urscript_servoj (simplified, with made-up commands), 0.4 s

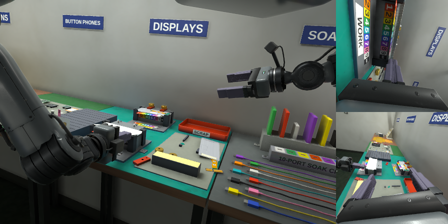R joints -66 48 -24 143 9 6 154, 173 -89 250, 69 68 -26, 72 -58 38, 94. L joints -8 52 -93 91 72 26 -49, 196 207 67, 83 -55 -10, 8 -6 100, 0. Torso joints 593. Base. Camera -428 224 316, 94 -22 -25, -19 -98 10
right: servoj([-1.1565, 0.8427, -0.4271, 2.5008, 0.1588, 0.1132, 2.6860])
right: rq_move(0)
left: servoj([-0.1451, 0.9038, -1.6234, 1.5865, 1.2497, 0.4586, -0.8466])
left: rq_move(255)
set_torso([0.593])
set_base([0.000, 0.000, 0.0000])

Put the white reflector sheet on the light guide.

right: servoj([-1.1568, 0.8424, -0.4274, 2.5000, 0.1588, 0.1142, 2.6857])
left: servoj([-0.1470, 0.8992, -1.6186, 1.5761, 1.2458, 0.4620, -0.8414])
left: rq_move(201)
